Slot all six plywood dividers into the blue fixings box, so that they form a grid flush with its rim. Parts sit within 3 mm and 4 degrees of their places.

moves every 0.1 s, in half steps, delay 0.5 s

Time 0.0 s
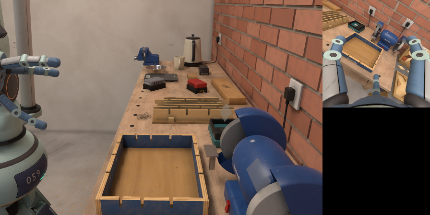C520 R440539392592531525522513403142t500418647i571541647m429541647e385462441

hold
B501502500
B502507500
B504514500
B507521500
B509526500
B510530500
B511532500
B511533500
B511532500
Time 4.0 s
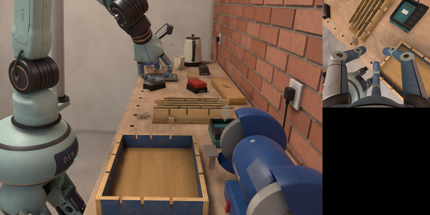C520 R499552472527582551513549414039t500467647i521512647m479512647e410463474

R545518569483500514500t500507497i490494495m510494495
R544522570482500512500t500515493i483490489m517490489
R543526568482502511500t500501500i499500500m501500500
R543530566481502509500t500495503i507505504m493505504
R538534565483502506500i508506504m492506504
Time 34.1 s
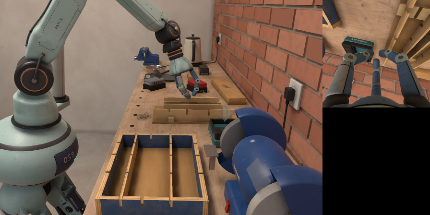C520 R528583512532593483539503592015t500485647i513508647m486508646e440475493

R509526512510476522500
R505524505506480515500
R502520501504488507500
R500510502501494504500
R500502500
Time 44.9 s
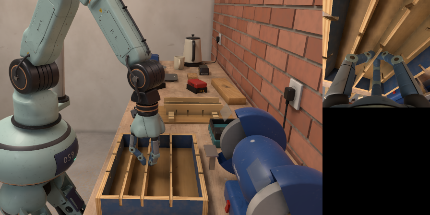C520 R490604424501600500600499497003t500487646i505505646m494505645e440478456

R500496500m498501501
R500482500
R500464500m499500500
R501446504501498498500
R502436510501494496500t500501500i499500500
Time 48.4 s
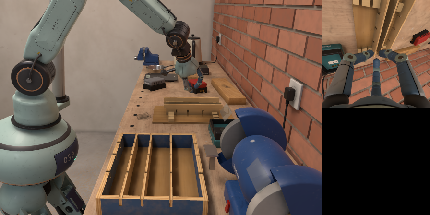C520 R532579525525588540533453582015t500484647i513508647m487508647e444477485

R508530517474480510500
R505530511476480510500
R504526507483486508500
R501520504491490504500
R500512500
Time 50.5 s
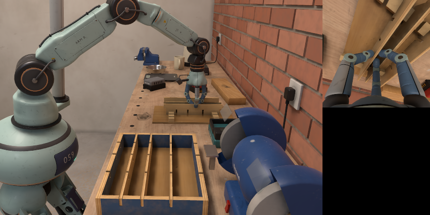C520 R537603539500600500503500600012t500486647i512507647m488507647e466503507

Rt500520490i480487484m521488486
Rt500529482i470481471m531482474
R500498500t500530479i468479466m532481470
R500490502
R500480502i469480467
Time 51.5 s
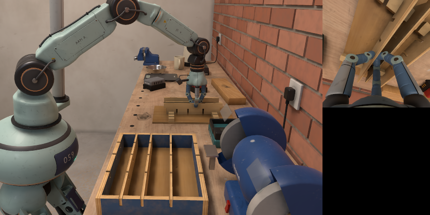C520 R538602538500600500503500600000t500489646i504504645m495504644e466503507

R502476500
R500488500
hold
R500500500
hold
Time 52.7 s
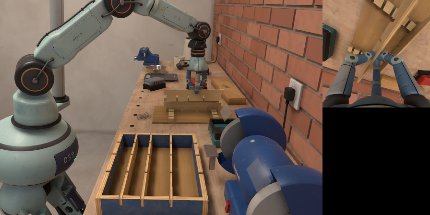C520 R538587539500600500503500600000t500489646i504504645m495505644e462497505

R466480409
R464484400
R463490396
R461496398
R461498398500500502500
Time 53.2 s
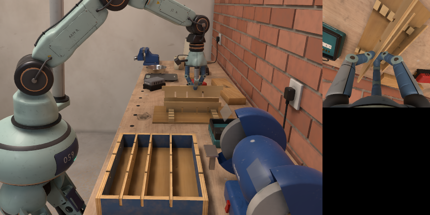C520 R534580531500600500503500600000t500489646i504504645m495505644e457490500

R460498394
R463498396
R461500396
R461500398
R463500398
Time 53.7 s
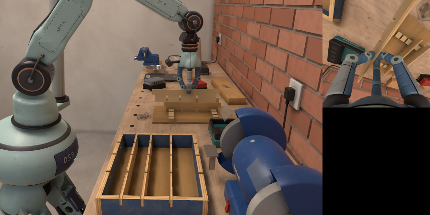C520 R525577504500600501503499600000t500489646i504504645m495505644e447479487

R463502396
R461506396500500500500
R461508398
R464512404
R469518413
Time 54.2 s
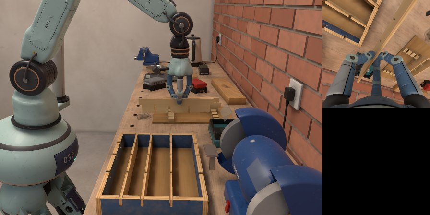C520 R514577475500600502503498600000t500489646i504504645m495505644e437473476

R474524426
R477528440
R483532457
R489532472
R494528485
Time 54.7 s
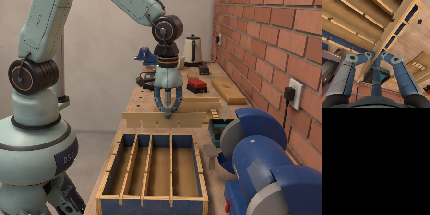C520 R503578447501600502503498600000t500489646i504504645m495505644e432471468

R499520494
R500512498
hold
hold
hold
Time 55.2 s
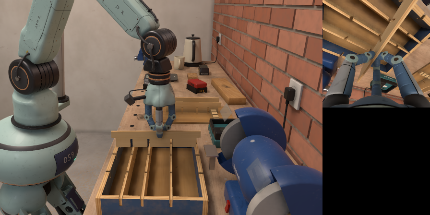C520 R498586432500600502503498600000t500489646i504504645m495505644e435473462

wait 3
R501502506500500502500
R504506507501500504500
R503506505
R500506502
R500508500
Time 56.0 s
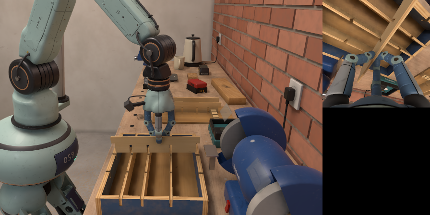C520 R498589431500600502503498600000t500489646i504504645m495505644e436474462

R500512500
R500514500
R500518500
R500520500
R500522500
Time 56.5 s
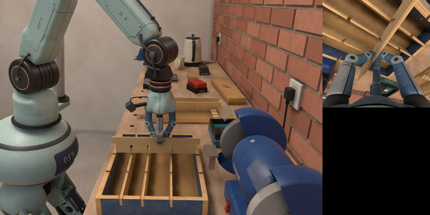C520 R498591432499600502503498600000t500489646i504504645m495505644e437475462

R500518502
R502512501
R500508500
R499506496
R501506498
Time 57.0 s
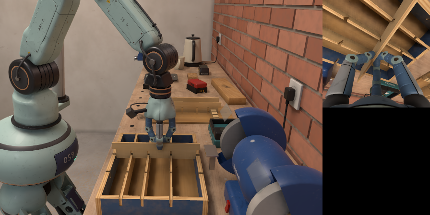C520 R498596432499600502503498600000t500489646i504504645m495505644e440476460

hold
R500504502
R499504502
R498504500
R500504498
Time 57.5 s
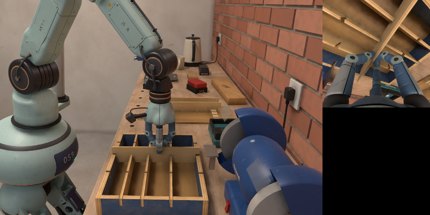C520 R498599432499600502503498600000t500489646i504504645m495505644e441478460

R500506500
R501506504
R500506502
R500506498
R500512498
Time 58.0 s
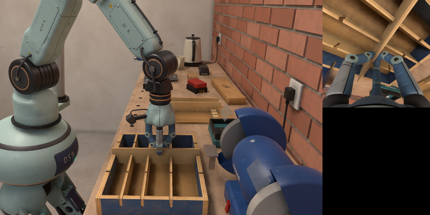C520 R498600432499600502503498600000t500489646i504504645m495505644e442478459

R500516500
R500516500
R500514500
hold
hold
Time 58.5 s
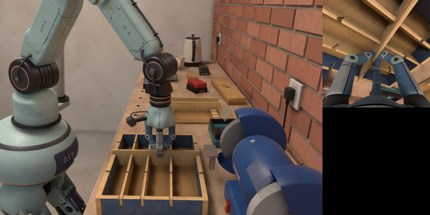C520 R498602432499600502503498600000t500489646i504504645m495505644e443479459

R500500500t500522486i475484477m523485480
R500498502t500508496i490494494m509494495
R501498504t500499500i501500500m499500500
R501498504t500497500i502501500m498502500
R501500504t500496500i504502500m496503500
Rt500494499i508504500m494503501
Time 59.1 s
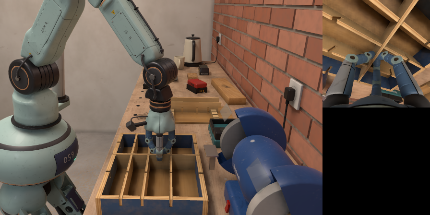C520 R498605432499600502503498600000t500489646i504504645m495505644e444480458

Rt500494500i508504501m493503502
Rt500496500i507503501m493502502
R500496500t500500501m493502502
R500482500t500502500i504501500m492502502
R500462500m494502502
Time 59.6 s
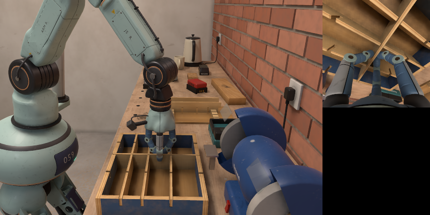C520 R498604433499600502503498600007t500484647i507506646m492506644e444480459

R501442504500500498500t500501500i501500500m498501501
R503432514499500496500t500504500i498498500m504498500
R510426535496500491500t500506497i492495496m510495495
R516428558494500485500t500503500i497498500m504498499
R522440581494500477500t500507497i491495496m510495495
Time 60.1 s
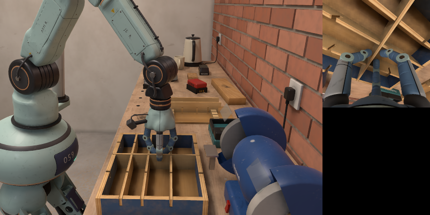C520 R498603433498600502503498600022t500480647i515509647m484509646e443479459

R527456594495500472500t500497502i503502502m497502502
R529470602499500469500t500505498i493496497m507496497
R529482604501498471500t500497502i504503503m496502503
R529490602504498472500t500498501i503502502m497502502
R532496606508498473500
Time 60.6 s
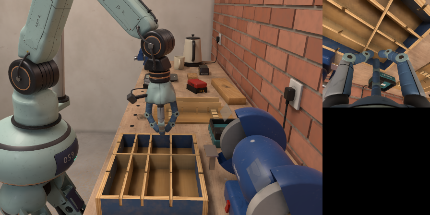C520 R500584440506600499503501600012t500486645i512506644m488507644e431471467

R532500606511498477500
R532500606512498481500
R531500604513496485500
R532502606514496488500
R534502607513496495500
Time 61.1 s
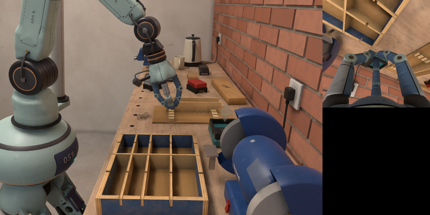C520 R509577468532595497503502600010t500486646i511507646m489506646e419465476

R534502607512498499500
R534502607510498506500
R534502605509496510500
R535504605505496513500
R535506605502498516500
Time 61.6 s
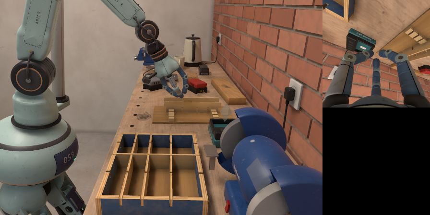C520 R518576497548588507500492600015t500484646i513508647m487508646e422466480

R535510605501498520500
R535516603499498523500
R534524597495500524500
R529532586492500525500
R523538571490500525500
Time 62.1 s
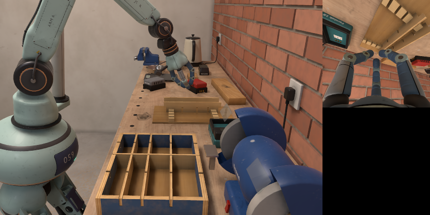C520 R527576526542590515499484599015t500484646i513508647m487508646e434472489

R521544555488500526500
R515544536489500523500
R509542520490500519500
R504530509493500512500
R503522503
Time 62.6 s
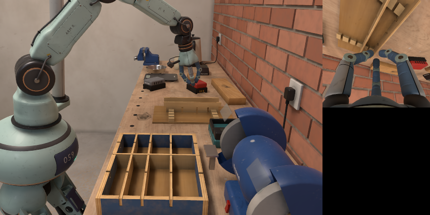C520 R535582553521597511502489599015t500484646i513508647m487508646e452488506

R500512502
R500502500500500500500
hold
hold
hold
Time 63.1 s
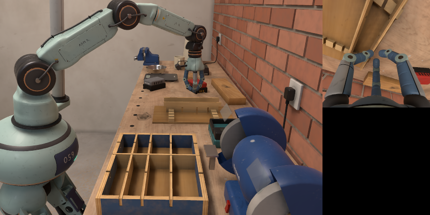C520 R538593562501600500503500600015t500484646i513508647m487508646e465509518

R502514500
R502530500
R502532500
R500528500
R500522500
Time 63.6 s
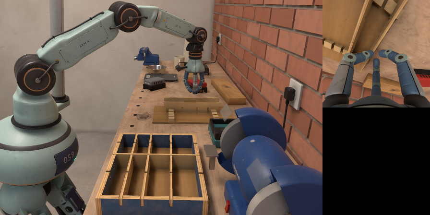C520 R538594562500600500503500600015t500484646i513508647m487508646e466510519

R500516500t500505500i496497500m504498500
R500510500
R500506500t500505500i495497500m504497500
Rt500499500i495497500m504497500
Ri495497500m500499500
